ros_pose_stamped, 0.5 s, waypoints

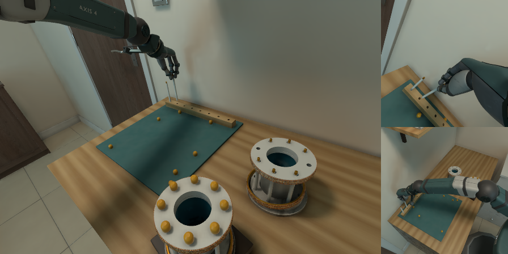R 778 305 164, 13 5 -99, 92 37 14, 0, tips 15 41 125, 21 56 125, 4 54 125. Base. Camera 403 -362 425, 44 70 -57, 79 -61 -13
pose: {position: {x: 0.7776, y: 0.3053, z: 0.1636}, orientation: {x: 0.559, y: 0.826, z: 0.058, w: 0.038}}
gripper: {position: 0.0000}
thumb: {thumb_x: 0.0152, thumb_y: 0.0413, thumb_z: 0.1247}
index: {index_x: 0.0213, index_y: 0.0563, index_z: 0.1251}
middle: {middle_x: 0.0037, middle_y: 0.0538, middle_z: 0.1254}
base: {forward: 0.0000, left: 0.0000, turn_left: 0.000}

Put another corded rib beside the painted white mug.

pose: {position: {x: 0.7485, y: 0.1137, z: 0.2214}, orientation: {x: 0.654, y: 0.753, z: 0.055, w: 0.046}}
thumb: {thumb_x: 0.0151, thumb_y: 0.0436, thumb_z: 0.1248}
index: {index_x: 0.0211, index_y: 0.0552, index_z: 0.1247}
middle: {middle_x: 0.0038, middle_y: 0.0531, middle_z: 0.1249}
base: {forward: 0.0001, left: 0.0000, turn_left: 0.000}
